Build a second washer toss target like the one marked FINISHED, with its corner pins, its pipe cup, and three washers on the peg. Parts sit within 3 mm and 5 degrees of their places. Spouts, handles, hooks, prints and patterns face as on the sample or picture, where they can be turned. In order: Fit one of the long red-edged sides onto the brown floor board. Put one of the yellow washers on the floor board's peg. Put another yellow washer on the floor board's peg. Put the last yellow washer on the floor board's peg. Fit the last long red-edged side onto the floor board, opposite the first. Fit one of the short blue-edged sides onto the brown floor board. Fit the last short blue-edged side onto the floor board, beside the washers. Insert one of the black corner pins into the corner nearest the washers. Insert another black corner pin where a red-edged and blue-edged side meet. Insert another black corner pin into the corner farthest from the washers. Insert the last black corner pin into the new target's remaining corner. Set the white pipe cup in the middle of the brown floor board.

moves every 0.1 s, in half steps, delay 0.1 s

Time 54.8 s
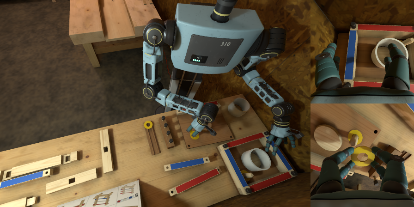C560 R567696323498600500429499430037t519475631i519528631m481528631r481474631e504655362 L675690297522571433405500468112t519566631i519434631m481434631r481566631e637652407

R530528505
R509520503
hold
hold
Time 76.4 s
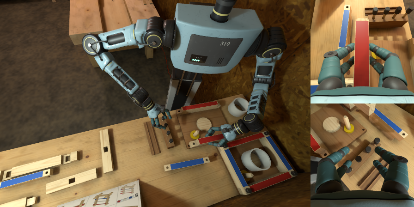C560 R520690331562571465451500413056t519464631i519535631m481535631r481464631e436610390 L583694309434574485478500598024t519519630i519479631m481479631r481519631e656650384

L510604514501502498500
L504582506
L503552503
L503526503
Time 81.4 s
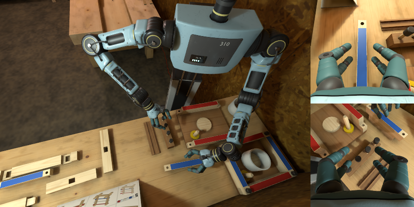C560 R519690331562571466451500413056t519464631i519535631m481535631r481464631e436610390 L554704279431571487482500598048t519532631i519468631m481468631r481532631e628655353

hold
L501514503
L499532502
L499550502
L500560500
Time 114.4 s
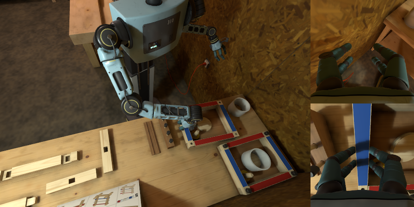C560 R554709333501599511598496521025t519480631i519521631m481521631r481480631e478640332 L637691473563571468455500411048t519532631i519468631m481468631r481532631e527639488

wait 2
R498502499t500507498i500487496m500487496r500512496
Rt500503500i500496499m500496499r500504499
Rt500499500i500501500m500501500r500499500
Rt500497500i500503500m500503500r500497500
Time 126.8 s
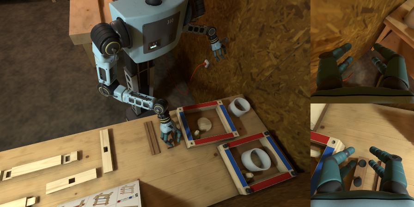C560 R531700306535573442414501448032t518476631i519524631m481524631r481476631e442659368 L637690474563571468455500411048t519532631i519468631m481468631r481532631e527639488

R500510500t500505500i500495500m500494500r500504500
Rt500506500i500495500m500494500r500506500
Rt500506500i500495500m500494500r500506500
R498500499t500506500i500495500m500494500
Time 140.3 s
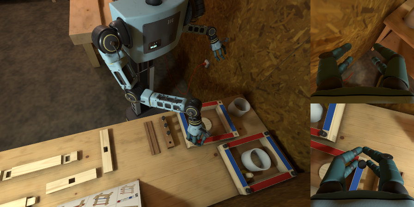C560 R563685302528585455415501448000t518493630i519508630m481517631r481483631e478654357 L637691473563571468455500411048t519532631i519468631m481468631r481532631e527639488

Rt500488501i500512501
hold
R496496500
R495482502i500501500e496500492
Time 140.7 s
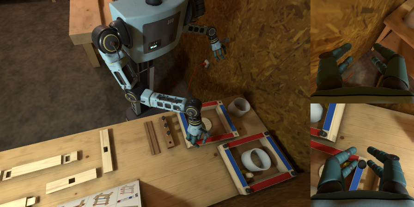C560 R563685302528585455415501448024t518479631i519520631m481520631r481480631e478654357 L637691473563571468455500411048t519532631i519468631m481468631r481532631e527639488

R494468504t500501500
R494466504
R496472505t500505500i500495500m500496501r500504501
R497484503t500505500
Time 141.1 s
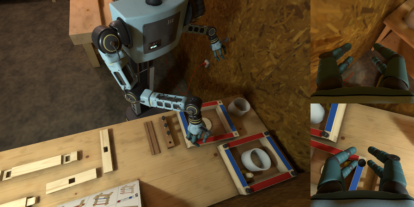C560 R562681303528585455415501448024t518480631i519520631m481520631r481480631e478654356 L637691473563571468455500411048t519532631i519468631m481468631r481532631e527639488

Rt500505500i500495500m500496500r500504500
Rt500506500i500495500m500494500r500506500
Rt500505500i500495500m500494500r500506500
Rt500506500i500495500m500495500r500505500
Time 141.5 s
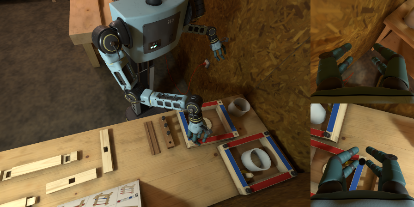C560 R562680303528585455415501448011t518487631i519514631m481514631r481486631e478654356 L637691473563571468455500411048t519532631i519468631m481468631r481532631e527639488

Rt500506500i500495500m500494500r500506500
Rt500506500i500495500m500494500r500506500
Ri500495500m500494500r500506500
R498502499t500501499i500498499m500498499r500502499
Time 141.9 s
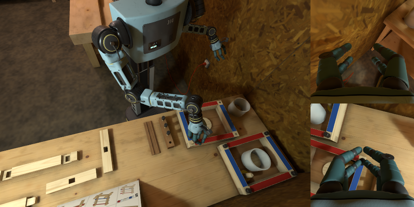C560 R562680303528585455415501448000t518494631i519509631m481508631r481492631e478654356 L637691473563571468455500411048t519532631i519468631m481468631r481532631e527639488

R498506499t500509496i500488494m500488494r500512494
R497510501t500512495i500483492m500484492r500516492
R496514500t500513494i500482491m500482491r500518491
R496518500t500505498i500491497m500492497r500508497
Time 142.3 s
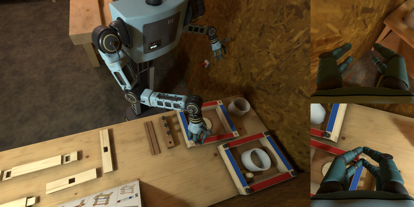C560 R562681303528585455415501448000t518496631i519507631m481505631r481494631e478654356 L637691473563571468455500411048t519532631i519468631m481468631r481532631e527639488

R496524499t500502499i500495498m500497498r500504498
R498528499i500496498r500503498
R499532497m500497498
R499532497t500502498
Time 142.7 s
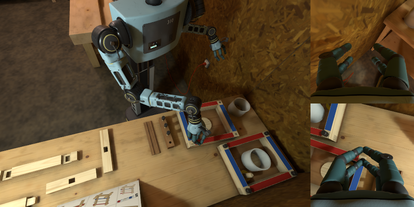C560 R562684303528585455415501448000t518495631i519508631m481506630r481494631e477654357 L637690474563571468455500411048t519532631i519468631m481468631r481532631e527639488

R498532499
R498534499r500503499
R498534499m500497499
R498534499i500496498
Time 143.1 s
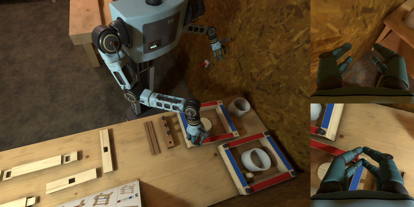C560 R562689303528585455415501448000t518495630i519508631m481506630r481494630e477655357 L637691474563571468455500411048t519532631i519468631m481468631r481532631e527639488

R497534501
R496532500
R497532501t500502499m500498499r500502499
R498532499
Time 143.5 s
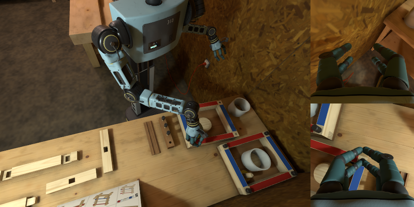C560 R562694303528585455415501448000t518495630i519508631m481506630r481494630e476655358 L637690474563571468455500411048t519532631i519468631m481468631r481532631e527639488

R498530499
R498526499
R498522499
R496518499
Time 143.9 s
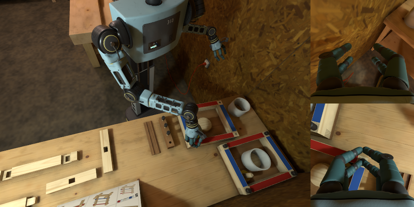C560 R562698303528585455415501448000t518495630i519507630m481506630r481493630e476655358 L637691474563571468455500411048t519532631i519468631m481468631r481532631e527639488

R496514500i500497498
hold
hold
R489498500500498500500i500497499r500502499e487502495 L494498483500502500500t500495500i500505500m500505500r500495500
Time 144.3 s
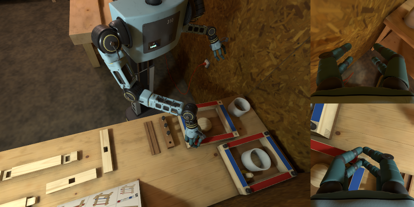C560 R562698303529584455415501448000t518495630i519508630m481506630r481494630e476655358 L637690474563571468455500411048t519532631i519468631m481468631r481532631e527639488

R478486501498494499500m500499499r500501499 L486498463500504500500
R451474501496484499500t500495501i500503501m500505501r500495501 L474500433500508500500t500494500i500505500m500505500r500495500
R420468502495474496500t500483501i500514501m500516501r500484501 L462500407500512500500t500495500i500505500m500505500r500495500
R388474503492464493500t500478501i500521501m500522502r500478502 L454498389501516498500t500496499i500505499m500506499r500495499
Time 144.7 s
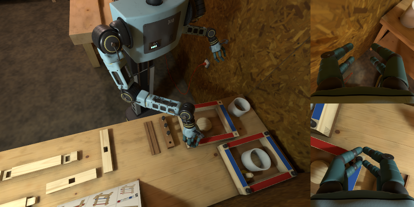C560 R556695304533584456419501442007t518489631i519511631m481511630r481488631e468657358 L634691464562571466452500412036t519526631i519474631m481474631r481527631e524640485

R368482506490458492500t500481500i500519500m500519501r500481501e332506498 L450498377501518498500t500498500i500502500m500502500r500497500
R359488507491454490500t500490500i500511500m500511500r500489500e315486493 L447498372498518499500r500499500
R356490509491452490500r500496500e308460489 L446500369498518499500
R356492509493450491500i500501500m500501500 L446500369498520499500
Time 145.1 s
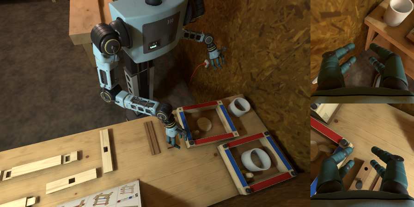C560 R533693305547579461436501423042t518471631i519529631m481529631r481471631e438656358 L625691443559571460444500417032t519524631i519476631m481476631r481524631e518642478

R355492510493450489500t500501500 L446500369500520500500e480508467
R356492509493452489500r500501500 L444500370499520502500e489504483
R361492508494454487500m500499500 L443500372499520502500e497502497
R378492506495458490500i500499500 L440500373497520501500e504502501
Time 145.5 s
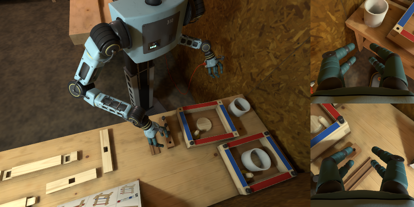C560 R509692306561575474459501409042t518471631i519529631m481529631r481471632e408638354 L616691421554571454435500424032t519524631i519476631m481476631r481524631e516643473

R400492506497464490500 L440500375498522499500e507506498
R433492503498476493500 L437502376498522499500e513510499
R460494500498484495500 L434502378498522499500e518514496
R481496499 L432502379497522501500e519518488
